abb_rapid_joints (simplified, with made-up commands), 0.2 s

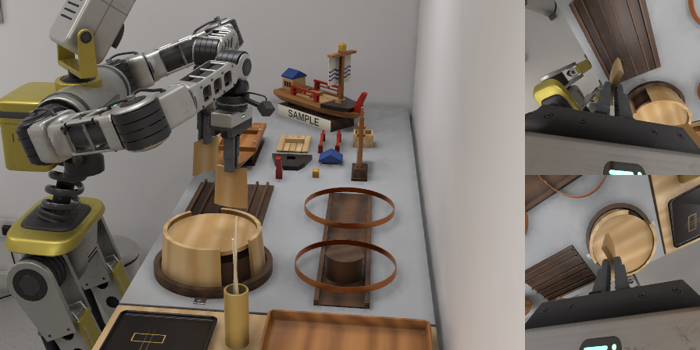R joints 109 32 -89 102 -72 102 -97, 406 -118 227, -2 -9 -100, -21 -97 9, 9. L joints 109 32 -86 121 116 -97 142, 302 91 212, -8 6 -100, 79 -61 -10, 9. Torso joints 433. Base. Camera 705 -1605 811, -14 92 -37, 99 15 -1
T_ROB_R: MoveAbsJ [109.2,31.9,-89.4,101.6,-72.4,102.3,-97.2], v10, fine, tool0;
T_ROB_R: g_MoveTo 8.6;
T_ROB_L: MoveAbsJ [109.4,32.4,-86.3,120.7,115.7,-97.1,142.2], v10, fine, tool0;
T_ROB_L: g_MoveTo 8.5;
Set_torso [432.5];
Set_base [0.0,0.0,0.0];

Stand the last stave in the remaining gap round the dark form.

T_ROB_R: MoveAbsJ [110.1,38.2,-90.9,102.4,-74.9,102.4,-121.2], v300, fine, tool0;
T_ROB_R: g_MoveTo 0.0;
T_ROB_L: MoveAbsJ [108.4,23.8,-85.7,115.0,113.9,-96.9,135.2], v300, fine, tool0;
T_ROB_L: g_MoveTo 0.0;
